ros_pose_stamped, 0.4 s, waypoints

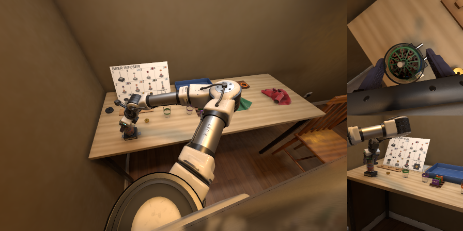R 716 121 116, 26 45 -86, 87 -50 0, 78. Camera 244 -24 661, 63 -20 -75, -30 -95 0
pose: {position: {x: 0.7165, y: 0.1215, z: 0.1164}, orientation: {x: -0.835, y: -0.481, z: -0.232, w: 0.135}}
gripper: {position: 0.0784}

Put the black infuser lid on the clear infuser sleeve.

pose: {position: {x: 0.7216, y: 0.1242, z: 0.1603}, orientation: {x: -0.835, y: -0.481, z: -0.232, w: 0.135}}
gripper: {position: 0.0824}
